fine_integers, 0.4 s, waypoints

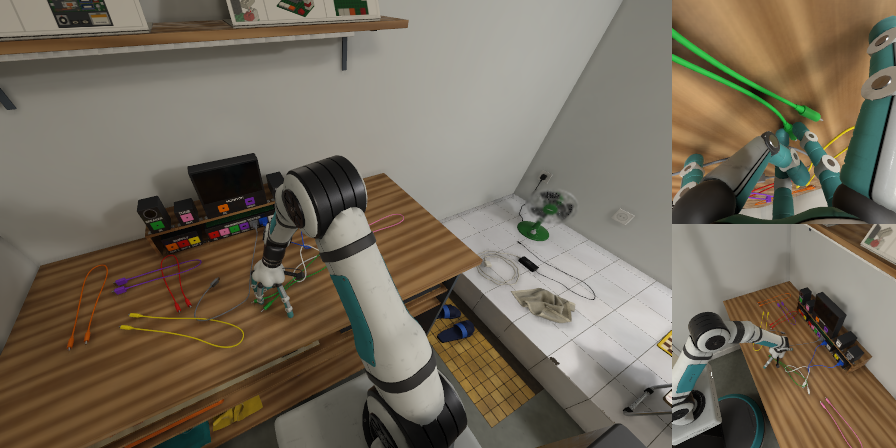R 550 179 15, -7 34 -94, -19 92 35, 23, tips 0 28 100, 112 -36 129, 12 13 152, -9 8 150, -112 -36 129. Base. Camera 17 154 783, 67 -30 -68, -41 -91 0
54977,17872,1498,3080,-30447,-5517,2260,0,2817,10039,11158,-3640,12921,1226,1301,15217,-874,800,14998,-11151,-3614,12939,0,0,0

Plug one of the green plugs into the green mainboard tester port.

54879,17713,1534,2907,-30436,-5351,603,0,2822,10034,11150,-3669,12971,23,252,14526,26,600,14698,-11203,-3580,12898,-1,79,0
